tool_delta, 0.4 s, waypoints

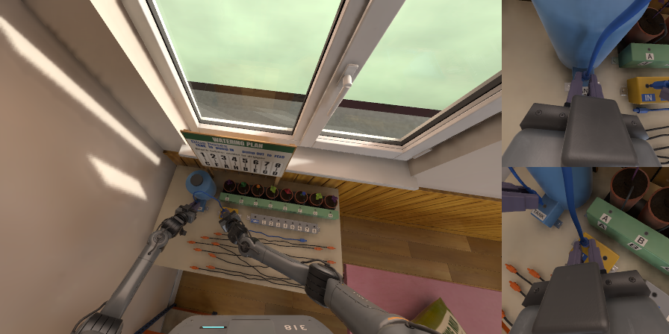R -140 931 142, -40 74 55, 81 0 58, 15. L -304 936 186, 22 73 64, 94 0 -33, 15. Base. Head 0 66. Camera 1019, 0 91 41, 100 0 0

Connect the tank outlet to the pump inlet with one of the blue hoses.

R496500504500500500485 L496500505500500500485 B500500500
